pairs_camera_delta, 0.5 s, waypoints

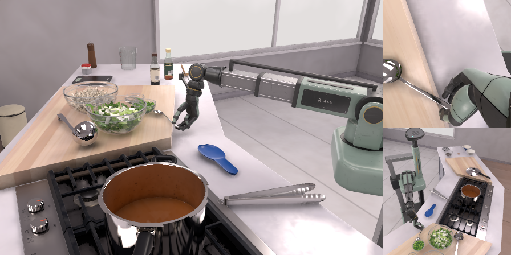R -62 -14 1455, -66 72 -21, 45 60 66, 19, tips 16 31 123, 23 66 125, 6 65 124, -10 40 65. Camera 637, 1 -91 -41

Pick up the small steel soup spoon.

position x=-2 y=+3 z=+2 rotation rx=-11.0 ry=-5.0 rz=+13.9 grip=+5 thumb thumb_x=+0 thumb_y=-5 thumb_z=+2 index index_x=+0 index_y=+0 index_z=+1 middle middle_x=+0 middle_y=+2 middle_z=+2 ring ring_x=+0 ring_y=+0 ring_z=+1
